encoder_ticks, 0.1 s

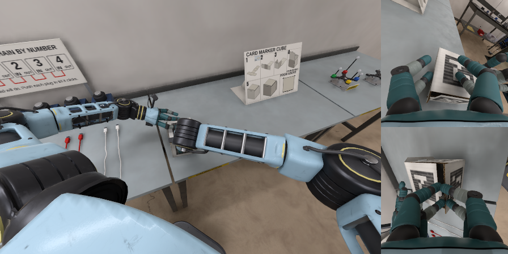R joints 83 -13 -98 87 -125 69 67, 387 228 128, 39 34 -86, -65 -56 -52, 0, tips 19 -12 130, 19 0 124, -19 10 130, -19 -6 130. L joints -37 81 10 102 -22 39 -163, 463 317 126, 53 -74 -40, -62 -67 41, 47, tips 19 32 131, 19 -32 131, -19 -31 131, -19 31 131. Torso joints 705. Base. Head 30 50. Camera 118 41 601, 56 32 -77, 50 -87 0
2995,1904,928,3042,625,2831,2815,0,19,-12,130,19,0,124,-19,10,130,-19,-6,130,1630,2968,2167,3211,1792,2492,196,47,19,32,131,19,-32,131,-19,-31,131,-19,31,131,705,0,0,2048,2389,2617

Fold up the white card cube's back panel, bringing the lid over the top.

2990,1903,924,3037,624,2825,2815,4,19,-10,130,19,10,130,-19,10,130,-19,-4,129,1617,2964,2181,3216,1786,2492,201,47,19,32,131,19,-32,131,-19,-28,131,-19,31,132,705,0,0,2048,2388,2617
